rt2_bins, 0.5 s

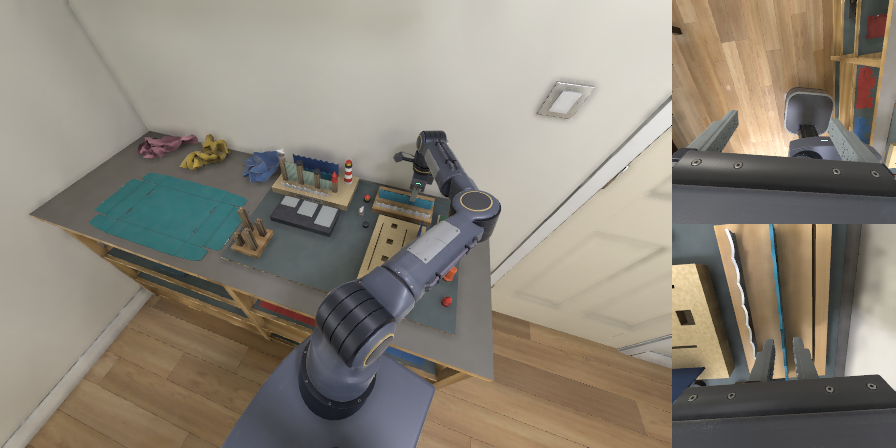R 133 -779 79, 0 0 -100, 23 -97 0, 22. L 481 291 497, 0 0 -100, 0 -100 0, 110. Base. Head -57 51. Camera 12 -65 747, 34 -52 -78, -84 -54 0

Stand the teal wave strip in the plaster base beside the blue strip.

0 128 128 117 128 128 128 248 128 128 128 128 128 128 0 128 128 128 128 128
